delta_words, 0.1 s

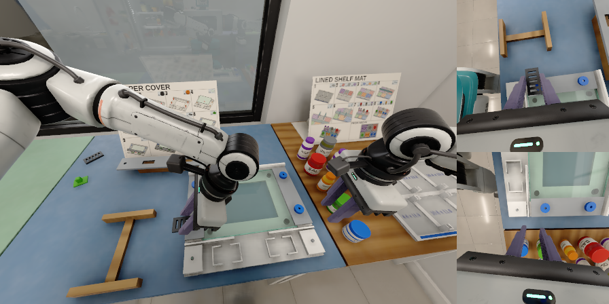R 275 400 178, 0 100 0, 5 0 100, 34. L -110 402 151, -49 87 -6, -13 0 99, 35. Base. Camera 497, 0 71 71, 100 0 0

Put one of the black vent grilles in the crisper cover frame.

R right 0 tipaway 0 L right 9 down 4 near 5 close 10 B500500500
